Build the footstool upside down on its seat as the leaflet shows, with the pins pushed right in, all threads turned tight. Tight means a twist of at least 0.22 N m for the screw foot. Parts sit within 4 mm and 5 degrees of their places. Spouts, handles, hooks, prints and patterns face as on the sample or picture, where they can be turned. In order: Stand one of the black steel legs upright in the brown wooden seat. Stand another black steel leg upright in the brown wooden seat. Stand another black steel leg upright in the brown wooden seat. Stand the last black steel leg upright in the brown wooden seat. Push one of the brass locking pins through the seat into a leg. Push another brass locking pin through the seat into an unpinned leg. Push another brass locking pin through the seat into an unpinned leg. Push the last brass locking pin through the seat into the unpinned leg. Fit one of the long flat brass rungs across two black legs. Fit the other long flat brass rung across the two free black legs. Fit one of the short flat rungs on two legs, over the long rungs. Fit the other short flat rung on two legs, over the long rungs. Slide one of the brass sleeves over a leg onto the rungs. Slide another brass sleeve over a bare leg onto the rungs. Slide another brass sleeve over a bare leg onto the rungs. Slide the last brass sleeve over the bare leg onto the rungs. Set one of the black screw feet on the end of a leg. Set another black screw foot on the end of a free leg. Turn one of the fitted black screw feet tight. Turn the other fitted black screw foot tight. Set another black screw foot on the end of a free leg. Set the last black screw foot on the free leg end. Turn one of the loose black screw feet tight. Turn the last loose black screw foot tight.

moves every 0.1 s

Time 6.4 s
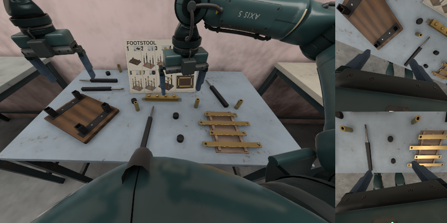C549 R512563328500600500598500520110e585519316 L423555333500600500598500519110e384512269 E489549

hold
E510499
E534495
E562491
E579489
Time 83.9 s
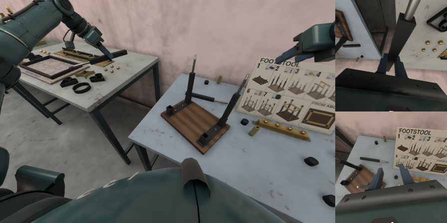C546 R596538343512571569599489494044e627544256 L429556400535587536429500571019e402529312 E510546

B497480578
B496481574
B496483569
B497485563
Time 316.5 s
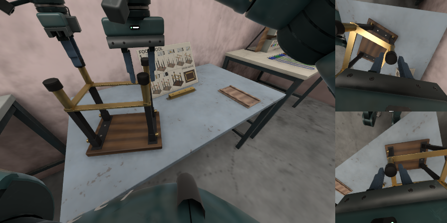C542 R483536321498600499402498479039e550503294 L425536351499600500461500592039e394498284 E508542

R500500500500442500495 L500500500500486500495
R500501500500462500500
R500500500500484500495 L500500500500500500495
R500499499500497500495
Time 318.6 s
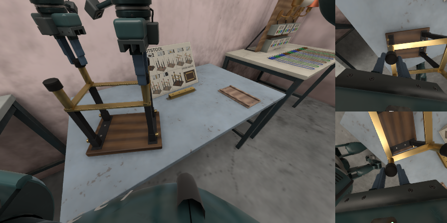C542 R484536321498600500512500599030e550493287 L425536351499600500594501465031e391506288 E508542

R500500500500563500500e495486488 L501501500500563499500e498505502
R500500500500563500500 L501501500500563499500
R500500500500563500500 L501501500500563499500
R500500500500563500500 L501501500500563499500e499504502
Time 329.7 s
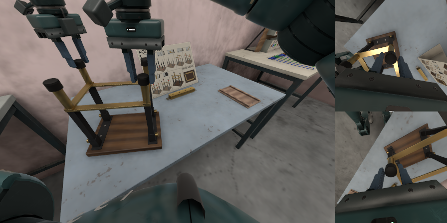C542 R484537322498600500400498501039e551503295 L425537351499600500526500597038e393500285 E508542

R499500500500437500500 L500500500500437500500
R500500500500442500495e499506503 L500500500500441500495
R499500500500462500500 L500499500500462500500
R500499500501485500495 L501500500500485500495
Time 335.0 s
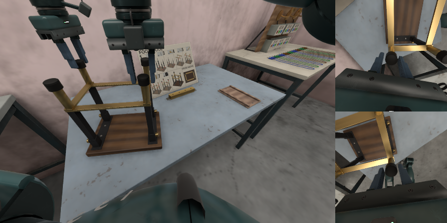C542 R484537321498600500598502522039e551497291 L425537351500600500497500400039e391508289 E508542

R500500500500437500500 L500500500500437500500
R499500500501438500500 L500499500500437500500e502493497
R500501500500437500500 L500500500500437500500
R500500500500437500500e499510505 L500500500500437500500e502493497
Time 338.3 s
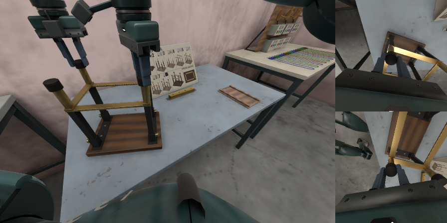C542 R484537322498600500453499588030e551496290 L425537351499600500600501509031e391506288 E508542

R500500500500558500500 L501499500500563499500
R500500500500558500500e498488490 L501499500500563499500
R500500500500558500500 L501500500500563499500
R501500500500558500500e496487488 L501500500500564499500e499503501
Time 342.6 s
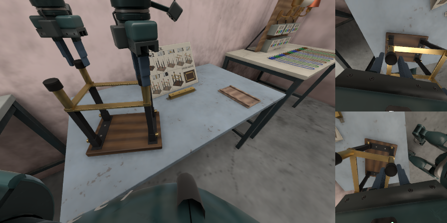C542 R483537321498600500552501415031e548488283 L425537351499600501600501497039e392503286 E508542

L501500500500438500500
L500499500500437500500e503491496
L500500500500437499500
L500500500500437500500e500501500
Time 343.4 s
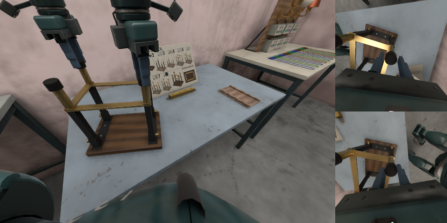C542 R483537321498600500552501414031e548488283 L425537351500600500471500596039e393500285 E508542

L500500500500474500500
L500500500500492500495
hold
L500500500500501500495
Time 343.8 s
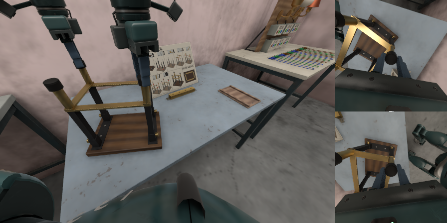C542 R483537321498600500552501414031e548488283 L425537351500600500449500586031e393500285 E508542

hold
L500500500500513500495
L500500500500536500500
L500500500500555500504
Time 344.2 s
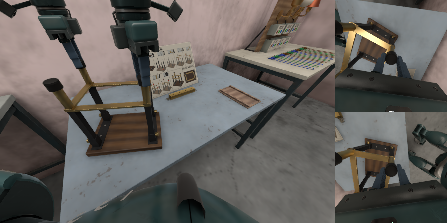C542 R483537321498600500552501414031e548488283 L425537351500600500461500592031e393501286 E508542

L500500500500561500500e497506503
L500500500500562500500
L500500500500562500500
L500500500500562500500e498506502
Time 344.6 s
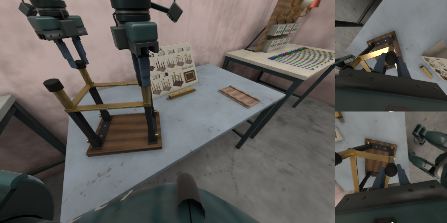C542 R483538321498600500552501414031e548488283 L425537351499600500554500584031e391504287 E508542

L500500500500562500500
L500500500500562500500
L500500500500562499500e498505502
L501500500500562499500
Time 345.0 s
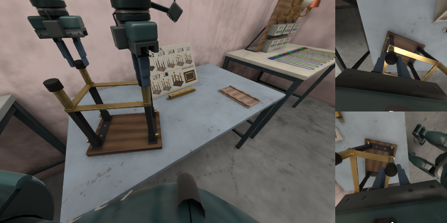C542 R483538321498600500552501414031e548488283 L425537351499600500599501512031e391507288 E508542

L501501500500562499500
L501501500500562499500e499505502
L501501500500562499500
L501501500500562499500
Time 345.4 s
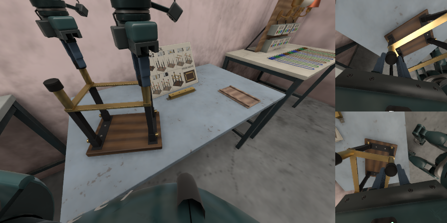C542 R483538321498600500552501414031e548488283 L425537351499600500572501431031e391508289 E508542

L501501500500562499500e499505502
L501501500500562499500
L501501500499562499500
L501501500499562499500e499504502
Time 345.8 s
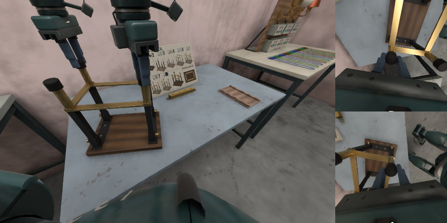C542 R483537321498600500552501414031e548488283 L425537351499600501493500400031e390511290 E508542

L501501500499562499500e500497499
L501501500499563500500
L501501500500564500500e500501500
L501501500500552500504
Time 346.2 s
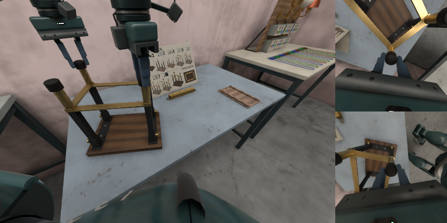C542 R483538321498600500552501414031e548488283 L425537351500600500427500432031e390511290 E508542

L501500500500528500500
hold
hold
hold
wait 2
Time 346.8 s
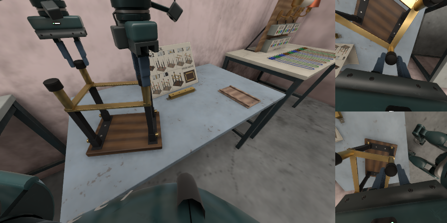C542 R483537321498600500551501414031e548488283 L425537351500600500408500460031e390511290 E508542

R501500500500501499515 L501500500500502500515
hold
hold
hold
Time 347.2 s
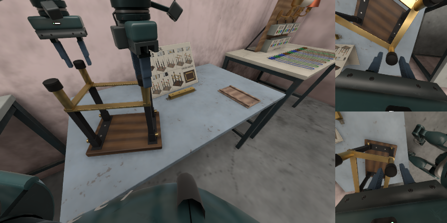C542 R483537321499600500551500414046e548488283 L425537351500600500408500461046e390511290 E508542

hold
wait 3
L499501500
hold
hold
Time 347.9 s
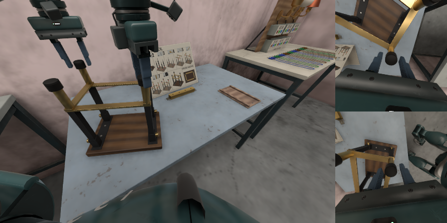C542 R483537321499600500551500414046e548488283 L425538351500600500408500462046e390511290 E508542

hold
R500493501501500501500 L500494500501500500500
R501485502503500502534 L499486501503500501534e502491496
R506471505507500504500 L496474500507500501500e501485491
R513462510511500506500 L491464499510500502500e500481486
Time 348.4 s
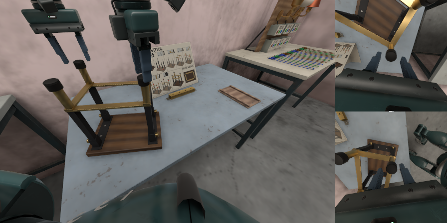C542 R484534322497600502551504414046e549486281 L424534351499600503408500462054e390508289 E508542

R525457518514500506500 L479458495514500504500e493485479
R535460525515500506500 L470458492517500506500e487491475
R539464526515500506500 L466463490516500506500
R535469524513500505500 L470469491513500505500
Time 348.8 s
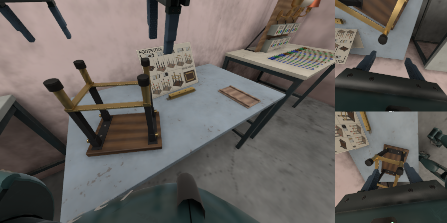C542 R497515331487596525549528417073e563481275 L413515348492596526407503462080e386504280 E508542

R526478517510500503500 L479478494509500504500
R515486511506501502500 L487486497506499503500
R507494505 L494494499
R502498502501500500500 L498498500501500501500
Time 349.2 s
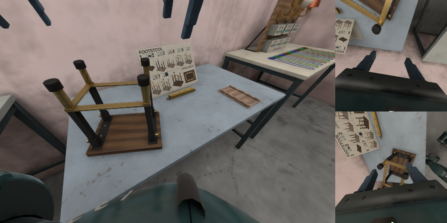C542 R504508336484593534547538420080e569480273 L407509347488593535408503462080e384504276 E508542

hold
L500500500
hold
hold
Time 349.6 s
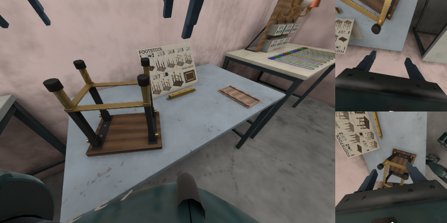C542 R505508336484592535548538421080e569480273 L407509347488593536407502462080e384504276 E508542

hold
hold
hold
hold
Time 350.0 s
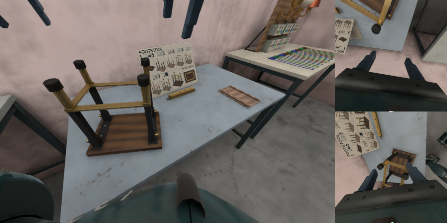C542 R505508336484592535548538421080e569480273 L407509347488593536407502462080e384504276 E508542

done
